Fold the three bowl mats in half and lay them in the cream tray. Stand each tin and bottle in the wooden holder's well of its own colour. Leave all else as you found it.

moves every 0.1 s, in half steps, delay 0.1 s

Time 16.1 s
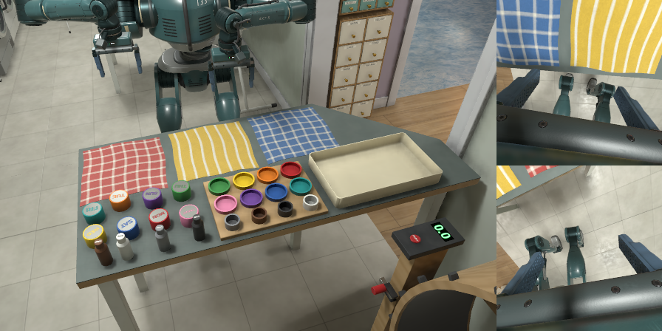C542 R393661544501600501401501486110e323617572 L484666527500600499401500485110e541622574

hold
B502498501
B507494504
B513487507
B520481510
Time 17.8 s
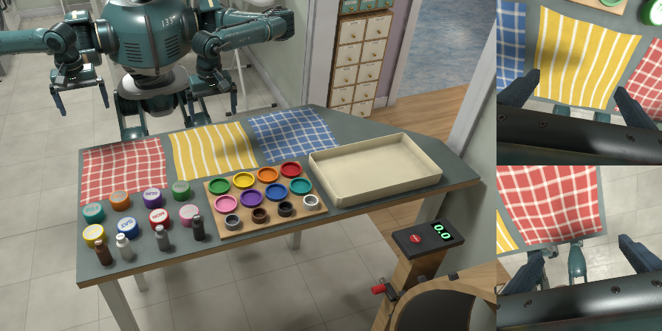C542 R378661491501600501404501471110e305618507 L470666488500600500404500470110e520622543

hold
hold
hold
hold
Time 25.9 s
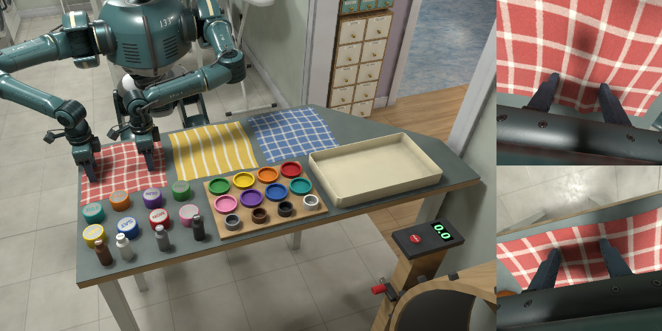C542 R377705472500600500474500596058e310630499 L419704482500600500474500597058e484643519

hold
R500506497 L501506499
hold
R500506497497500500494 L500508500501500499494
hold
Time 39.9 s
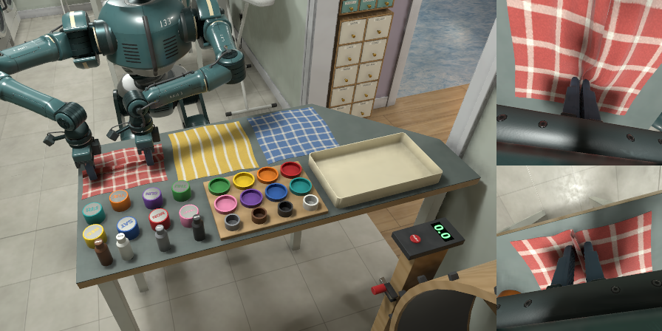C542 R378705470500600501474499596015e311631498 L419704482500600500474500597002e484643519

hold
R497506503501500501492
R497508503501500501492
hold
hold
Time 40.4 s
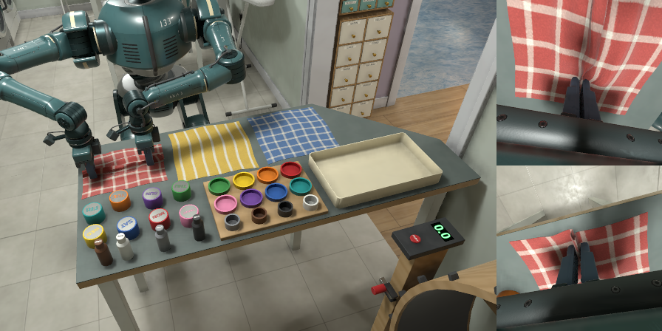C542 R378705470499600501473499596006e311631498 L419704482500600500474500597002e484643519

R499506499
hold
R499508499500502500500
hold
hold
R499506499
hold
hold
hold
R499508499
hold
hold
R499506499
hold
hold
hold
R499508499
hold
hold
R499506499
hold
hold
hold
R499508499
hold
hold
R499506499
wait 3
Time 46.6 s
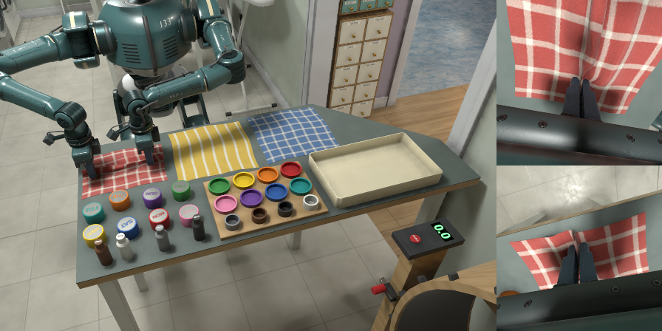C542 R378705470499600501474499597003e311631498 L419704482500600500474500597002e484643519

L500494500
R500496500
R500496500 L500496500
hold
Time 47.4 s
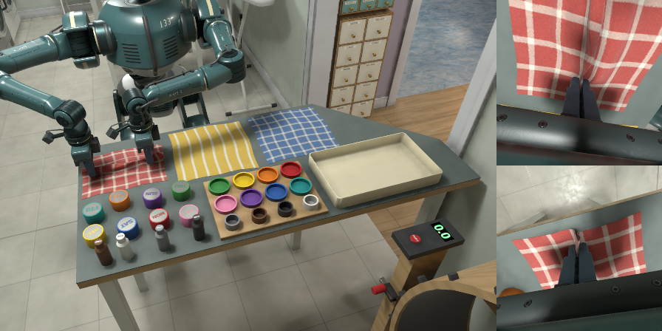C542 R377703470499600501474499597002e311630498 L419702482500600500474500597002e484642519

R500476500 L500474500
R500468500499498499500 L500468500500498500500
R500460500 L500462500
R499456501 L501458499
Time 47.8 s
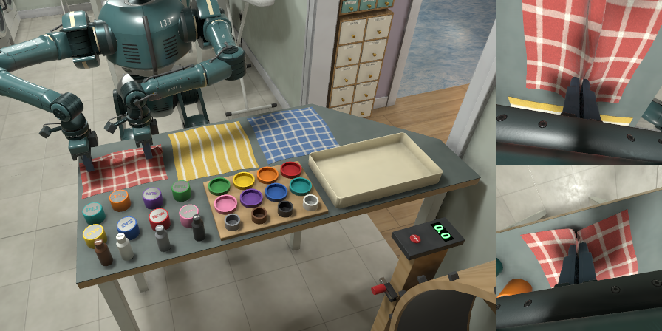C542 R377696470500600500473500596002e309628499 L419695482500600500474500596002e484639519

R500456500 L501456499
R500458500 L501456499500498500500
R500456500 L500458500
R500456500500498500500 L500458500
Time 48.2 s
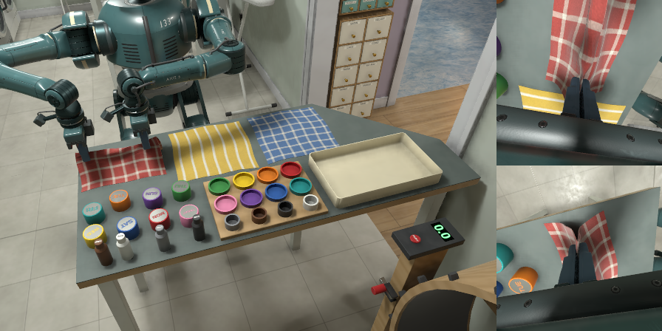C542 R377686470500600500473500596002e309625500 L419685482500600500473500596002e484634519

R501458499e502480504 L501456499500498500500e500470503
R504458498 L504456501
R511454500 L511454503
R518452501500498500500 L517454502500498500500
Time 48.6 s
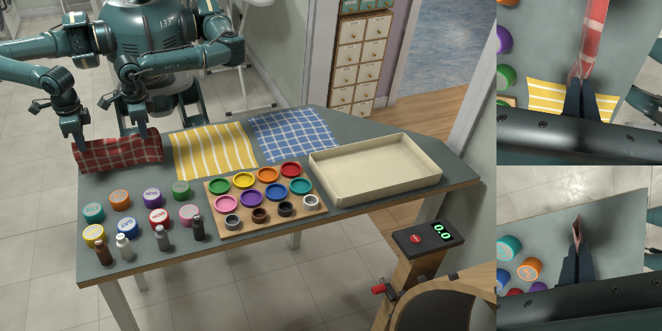C542 R379676470500600500472500596002e310621501 L420675482500600500472500596002e485629520

R524458501 L523458502
R527462501 L526462502
R528474502 L527472504
R530482504 L528482505
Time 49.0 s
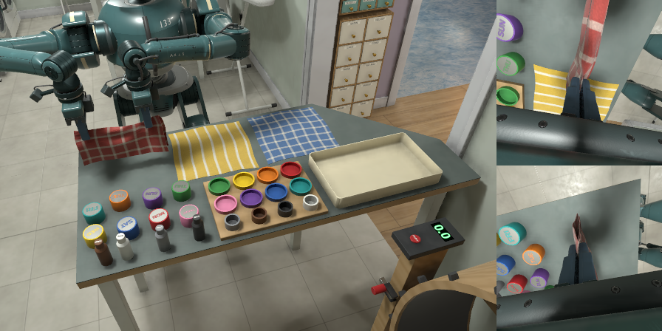C542 R384668470500600501471500596002e315617498 L426667483500600500471500596002e489625522

R530486504 L531488505
R533490506 L534490505
R536492506e527486489 L536492506
R538492506e531480491 L538492509
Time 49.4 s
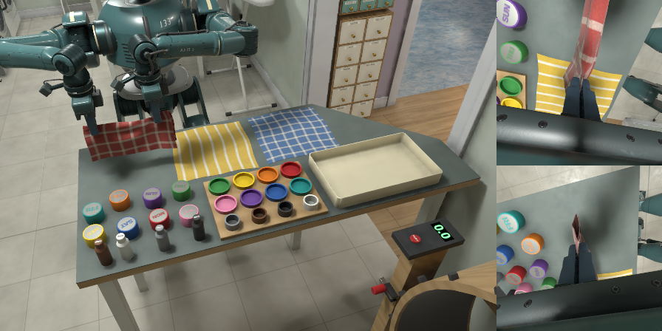C542 R392665472500600501471499596002e321615496 L433665484500600500471500596002e495624524

R543494507499498499500e534486488 L543494507
R546496510 L545494507
R546496510 L547496509
R548496510 L548496510
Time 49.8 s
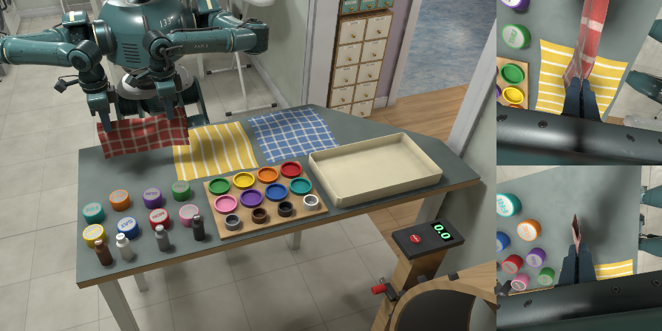C542 R401664474500600500471500596002e329612493 L443663486500600500471500596002e503625528

R546496510 L547498512e536496523
R541498509 L543498510501498499500
R531500508 L531498508
R523500505 L521500504
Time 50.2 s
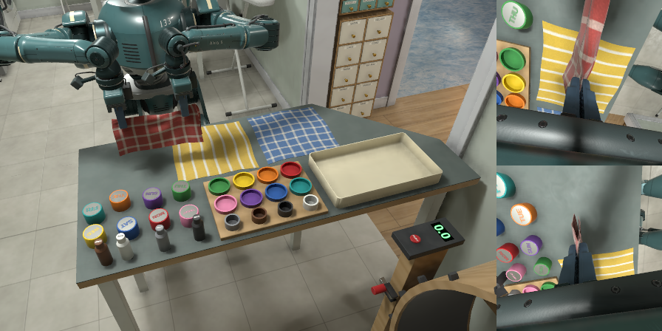C542 R410663476500600500470500596002e337611491 L452663488500600500470500596002e510624533

L511500503
R503500500
hold
hold
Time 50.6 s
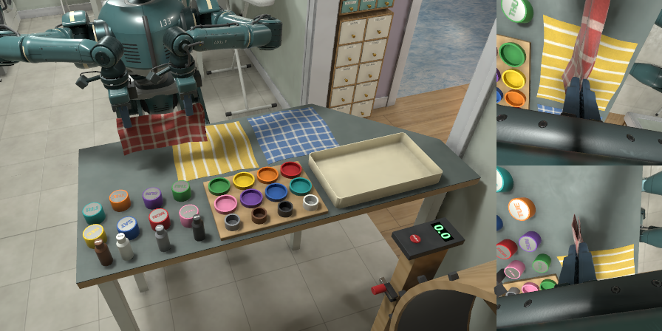C542 R412663476501600500471500596002e338611491 L454663489500600500471500596002e511625533

hold
hold
hold
hold
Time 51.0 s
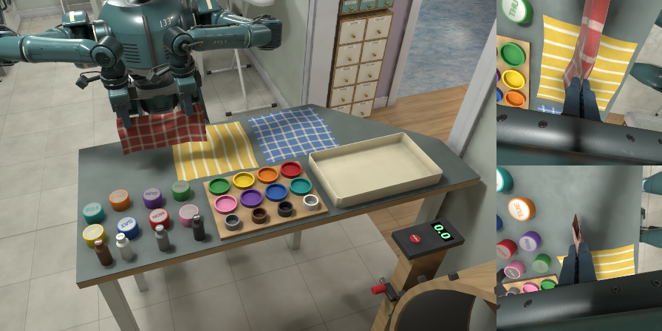C542 R412663476501600500471500596002e338611491 L454663489500600500470500596002e511625533

hold
hold
hold
hold
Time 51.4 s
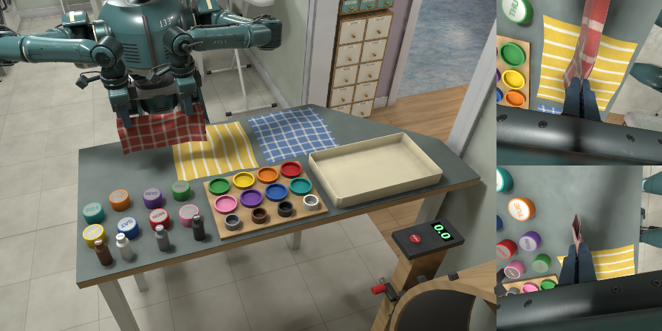C542 R412663476501600500471500596002e338611491 L454663489500600500470500596002e511625533

hold
hold
B500501500
B500504500
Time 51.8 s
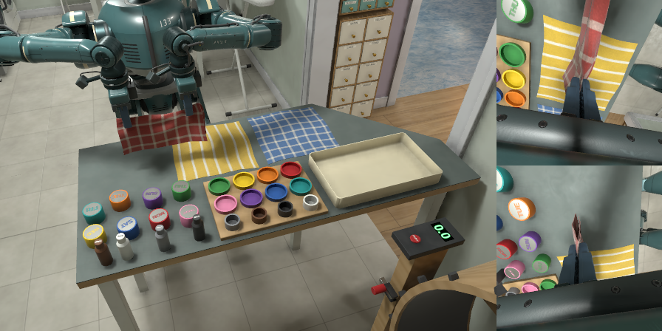C542 R412663476501600500471500596002e338611491 L454663489500600500470500596002e511625533

B501509500
B501514500
L501502499499500501500 B501518500
L500500500 B501522500
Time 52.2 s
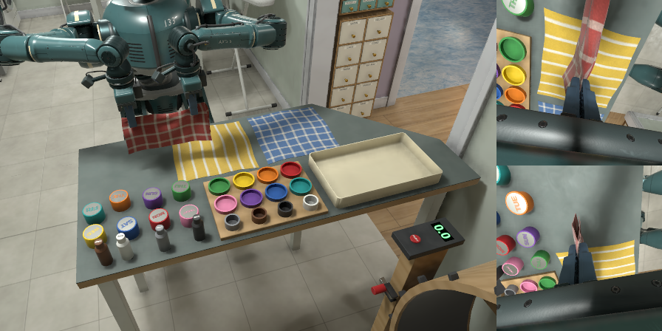C542 R417663477501600500471500596002e343611492 L459663490500600500470500596002e517625535

B502525500
B502528500
B502530500
B502532499
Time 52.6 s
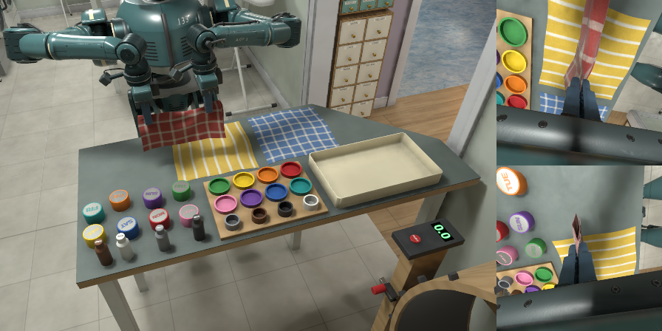C542 R429663480501600500471500596002e355611495 L471663493500600500471500596002e529625537

B502535499
B502536500
B503537500
B503537500
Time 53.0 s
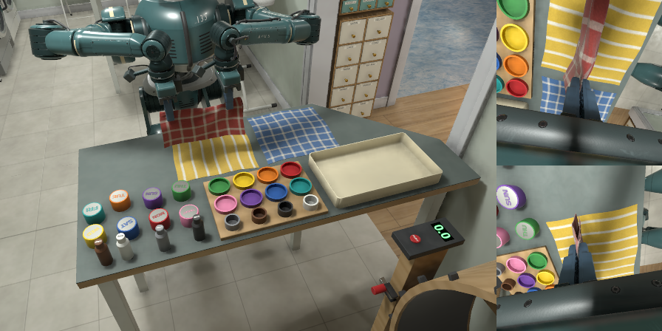C542 R445663484501600500471500596002e371611499 L486663496500600500471500596002e544625541

B502536500
B502535500
B502534500
B502532500
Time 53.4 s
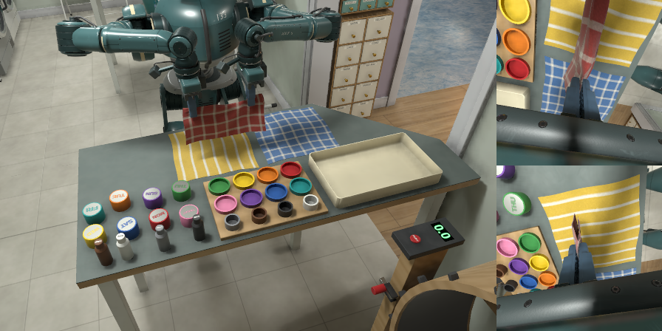C542 R460663487501600500471500596002e386611502 L502663500500600500471500596002e560625545

B502529500
B502527499
B502523499
B502520500
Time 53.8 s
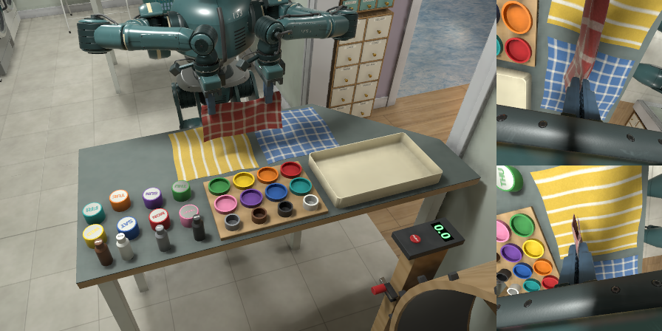C542 R472663490500600500471500596002e398611505 L514663503500600500471500596002e571625547

B501516500
B500512500
B500507500
hold
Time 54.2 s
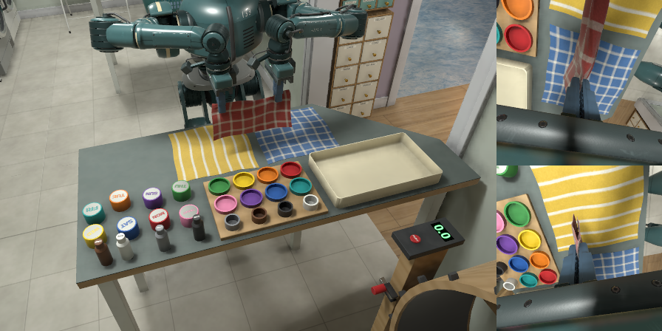C542 R477663491500600500471500596002e403611506 L519663504500600500471500596002e577625549

B500501500
hold
B501502500
B501504500
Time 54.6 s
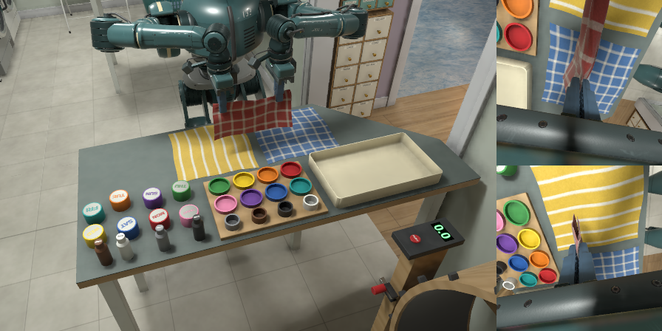C542 R478663491501600500471500596002e404611506 L519663504500600500471500596002e577625549

B500505500
B500505500
B500505500
B500506500
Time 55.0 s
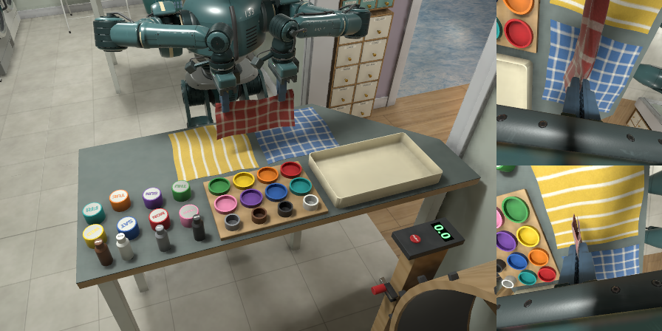C542 R480663492501600500471500596002e406611507 L521663505500600500471500596002e579625549

B501507500
B501508500
B501509500
B500509500
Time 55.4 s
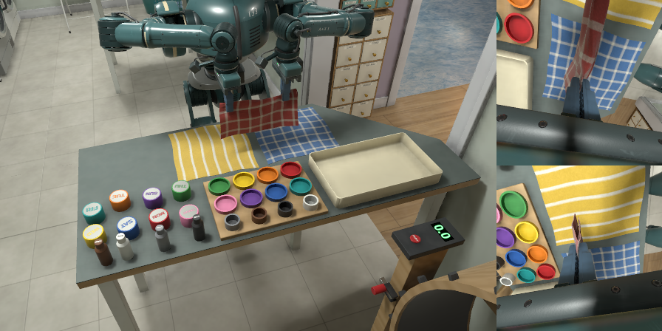C542 R483663493501600500471500596002e409611508 L525663505500600500471500596002e583625550

B500509500
B501509500
B501510500
B501510500
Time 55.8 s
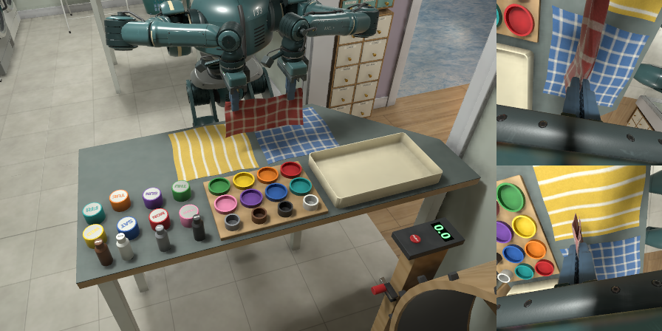C542 R487663493501600500471500596002e413611509 L529663506500600500471500596002e587625551

B501511500
B500511500
B500510500
B501510500
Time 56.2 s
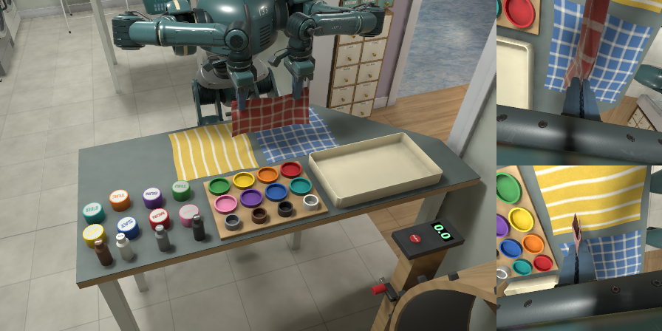C542 R492663495500600500471500596002e418611510 L534663507500600500471500596002e591625552

B501510500
B501510500
B501510500
B500510500
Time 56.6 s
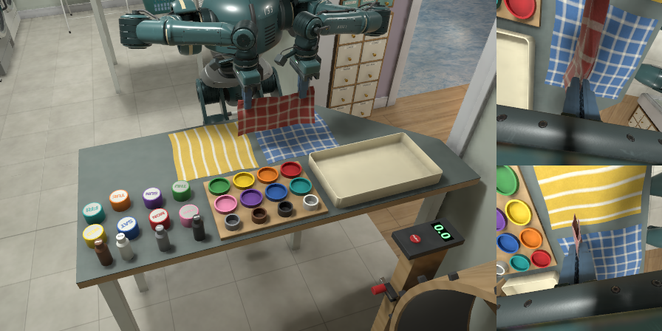C542 R496663496501600500471500596002e422611511 L538663508500600500471500596002e596625553

B500509500
B501508500
B501507499
B500507499
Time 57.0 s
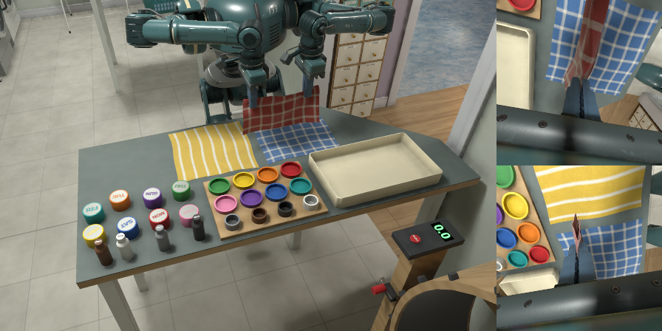C542 R500663496501600500471500596002e426611512 L542663509500600500471500596002e599625554

B500506500
B500506501
B501505500
B501504500
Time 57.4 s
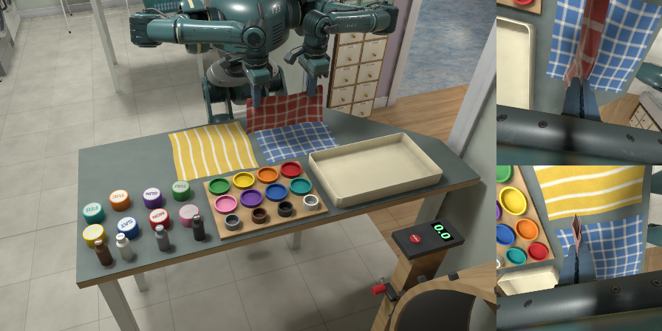C542 R503663497500600500471500596002e429611512 L544663510500600500471500596002e602625554

B500503500
hold
hold
hold
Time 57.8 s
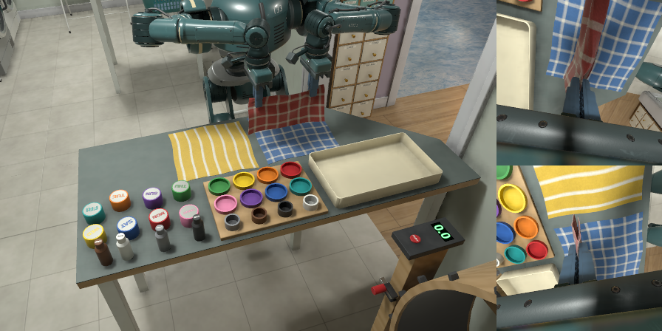C542 R503663497501600500471500596002e429611512 L545663510500600500471500596002e603625554

hold
hold
hold
hold
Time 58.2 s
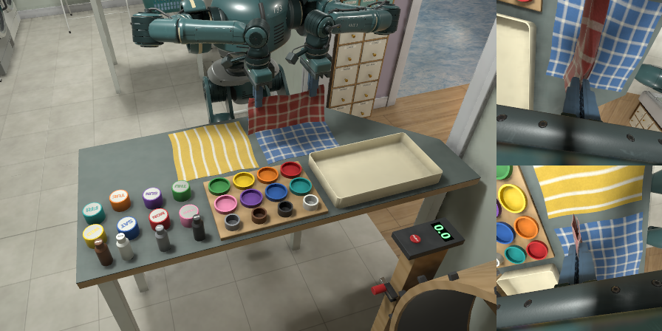C542 R503663497501600500471500596002e429611512 L545663510500600500471500596002e603625554

hold
hold
hold
hold
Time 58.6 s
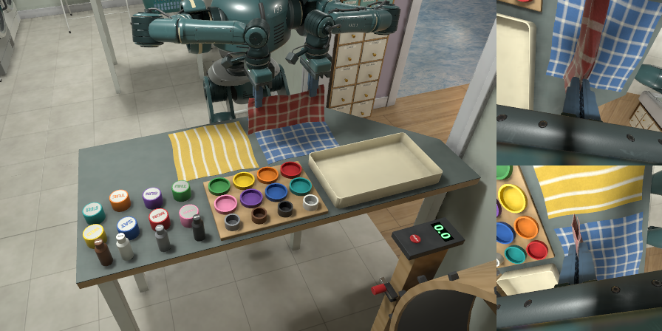C542 R503663497501600500471500596002e429611512 L545663510500600500471500596002e603625554

hold
hold
hold
hold
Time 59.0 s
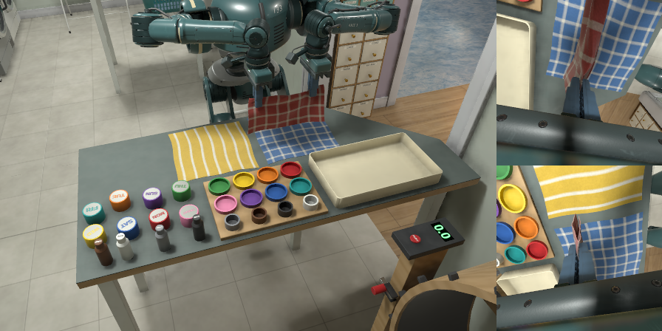C542 R503663497501600500471500596002e429611512 L545663510500600500471500596002e603625554

hold
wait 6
B500500501
B499500511
B497501528
